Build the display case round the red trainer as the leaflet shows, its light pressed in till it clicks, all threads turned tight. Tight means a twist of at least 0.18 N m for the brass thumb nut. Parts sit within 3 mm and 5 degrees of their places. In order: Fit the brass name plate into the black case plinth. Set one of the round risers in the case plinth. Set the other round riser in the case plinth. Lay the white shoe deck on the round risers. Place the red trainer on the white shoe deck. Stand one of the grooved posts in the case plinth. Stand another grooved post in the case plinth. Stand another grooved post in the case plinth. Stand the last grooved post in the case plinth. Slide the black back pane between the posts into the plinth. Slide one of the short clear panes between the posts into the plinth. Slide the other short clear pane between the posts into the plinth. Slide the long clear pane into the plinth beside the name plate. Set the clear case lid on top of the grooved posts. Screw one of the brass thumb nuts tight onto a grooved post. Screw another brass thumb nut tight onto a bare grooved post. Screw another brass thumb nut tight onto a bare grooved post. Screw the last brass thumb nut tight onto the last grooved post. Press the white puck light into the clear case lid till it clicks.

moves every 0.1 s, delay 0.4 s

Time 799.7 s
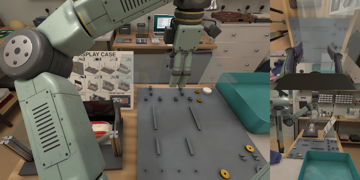C540 R523554334500600500500500600074e445531309 E471541

R446499491501499501500e463502457
R446499489501498501500e467500452
R448499487e471500450
R448499485e475499447
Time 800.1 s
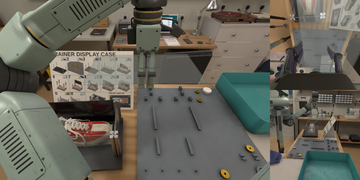C541 R502554331500600500498500600074e432536301 E471541

R448499482500499500500e479499444
R450499479500498500500e483500443
R452498476e487499442
R454500473501498501500e491500441
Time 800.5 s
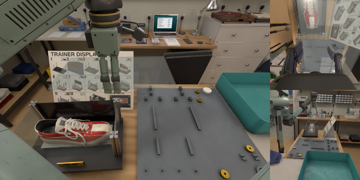C541 R477554325500600500497500600074e415537276 E471541

R460507470e493507445
R468515471e494513452
R482524482e499507461
R493531492e500505472
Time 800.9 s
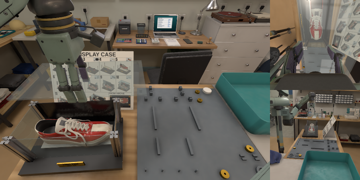C541 R458554317501600500495500600074e410537258 E471541

R499526498e499506487
R500516500
R500506500
hold
